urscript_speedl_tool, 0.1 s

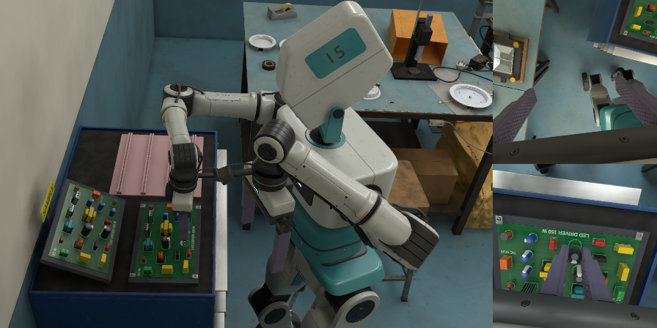R -89 1143 1053, 0 100 0, 0 0 -100, 20. L 89 880 792, 0 100 0, -40 0 92, 128. Base. Camera 1202, 4 65 76, 100 -7 0

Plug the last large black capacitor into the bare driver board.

speedl(in_tool([0.002, 0.003, 0.015, 0.03, 0.01, -0.03]), a=5) # right
rq_move(254) # right
speedl(in_tool([0.000, 0.000, 0.000, 0.00, 0.00, 0.00]), a=5) # left
rq_move(0) # left
set_base([0.000, 0.000, 0.00])
